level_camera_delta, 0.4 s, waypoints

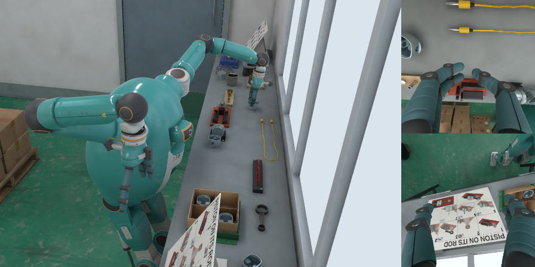R -136 646 843, 0 100 0, 29 0 96, 126, tips 0 -75 146, 12 74 147, -12 74 147. L 313 865 1907, -10 100 1, -11 0 -99, 13, tips 0 16 145, 12 -15 146, -12 -15 147. Base. Camera 982, 2 49 87, 100 -5 0

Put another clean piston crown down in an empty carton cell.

R500500500i500500500m500500500 L535519641508453499501t500500500i500500500m500499500
